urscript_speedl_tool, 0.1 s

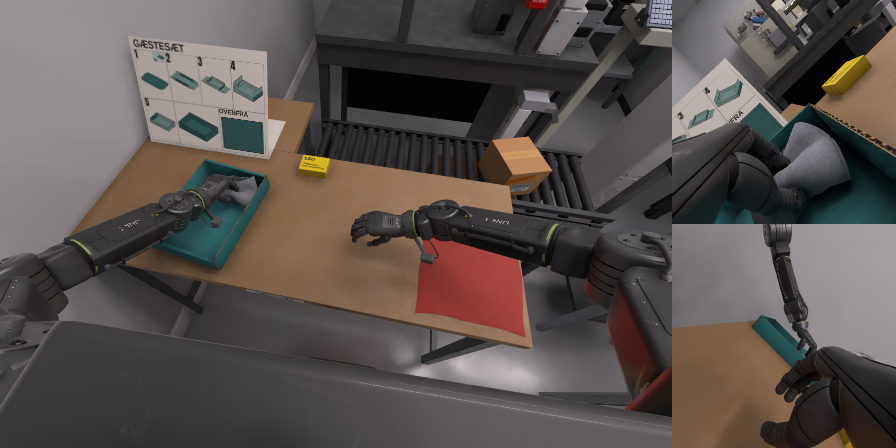R 68 620 324, -43 90 6, -89 -44 13, 29, tips 13 19 104, 17 61 105, 4 61 106, -10 61 102, -23 63 92. L -296 642 489, 14 91 38, -30 41 -86, 12, tips 14 -25 106, 18 -49 106, 3 -49 105, -10 -46 102, -23 -43 92. Base. Head 8 59. Camera 1472, 0 86 52, 100 0 0

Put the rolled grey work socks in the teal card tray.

speedl(in_tool([0.000, 0.000, 0.000, 0.00, 0.00, 0.00]), a=5) # right
rq_move(161) # right
set_thumb([0.000, 0.000, 0.000]) # right
set_index([0.000, 0.000, 0.000]) # right
set_middle([0.000, 0.000, 0.000]) # right
set_ring([0.000, 0.000, 0.000]) # right
set_little([0.000, 0.000, 0.000]) # right
speedl(in_tool([-0.003, -0.015, 0.010, -0.05, 0.02, -0.01]), a=5) # left
rq_move(255) # left
set_thumb([0.000, 0.000, 0.000]) # left
set_index([0.000, 0.000, 0.000]) # left
set_middle([0.000, 0.000, 0.000]) # left
set_ring([0.000, 0.000, 0.000]) # left
set_little([0.000, 0.000, 0.000]) # left
set_base([0.000, 0.000, 0.00])
set_head([0.00, 0.00])
